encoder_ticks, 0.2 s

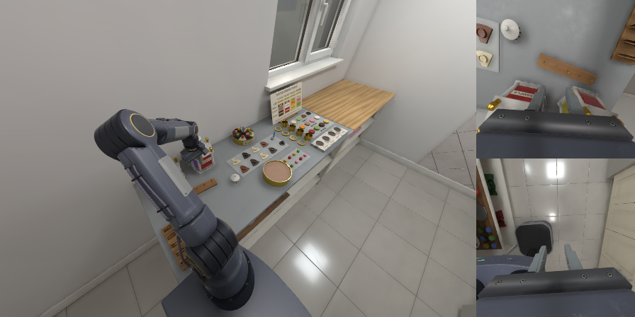R joints -27 -10 -30 118 -27 72 6, 301 -309 314, 0 0 -100, 0 -100 0, 35. L joints 100 24 50 94 -36 57 -123, 239 604 183, 0 0 -100, -99 -11 0, 40. Torso joints 561. Base. Head 47 46. Camera 25 60 796, 47 51 -72, 74 -68 0
1745,1930,1712,3395,1745,2864,2118,35,3185,2325,2613,3112,1639,2701,653,40,561,0,0,2048,2587,2571

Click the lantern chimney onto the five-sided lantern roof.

1744,1930,1712,3395,1746,2864,2118,35,3045,2351,2563,3130,1595,2685,863,40,561,0,0,2048,2585,2571
